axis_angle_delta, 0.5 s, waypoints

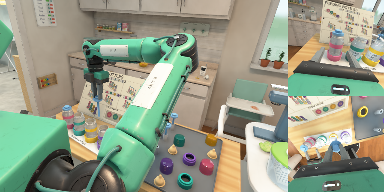R 556 -35 246, 0 -1 -100, -41 -91 1, 24. L 556 188 72, 91 -40 -9, -41 -91 -1, 76. Base. Camera -109 -344 585, 90 13 -42, 17 -98 6

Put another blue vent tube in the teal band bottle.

right position: 1.7 11.5 0.2; rotation: 0.79 -0.61 0.12 0.4; gripper: 1.9
left position: 0.0 0.0 0.0; rotation: 0.76 0.01 -0.65 0.1
